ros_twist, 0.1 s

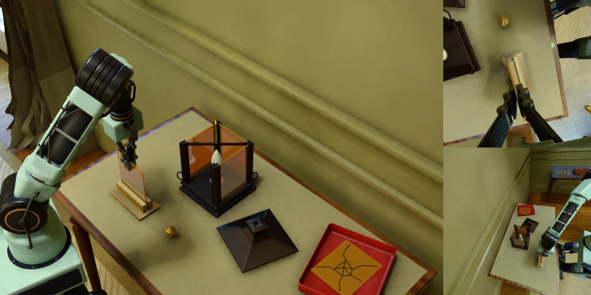R 348 218 162, -1 1 -100, -98 -22 0, 3. Base. Camera 0 -965 1285, 36 65 -66, 87 -50 -2

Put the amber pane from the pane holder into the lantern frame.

twist: {linear: {x: 0.005, y: -0.003, z: 0.026}, angular: {x: 0.00, y: 0.00, z: 0.00}}
gripper: {position: 0.000}
cmd_vel: {linear: {x: 0.000, y: 0.000}, angular: {z: 0.00}}
